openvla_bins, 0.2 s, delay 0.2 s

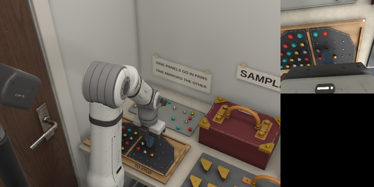R 35 186 1324, 5 75 65, 84 32 -43, 0. Camera 1849, -5 -76 -65

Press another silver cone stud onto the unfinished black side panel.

136 112 138 128 128 128 44
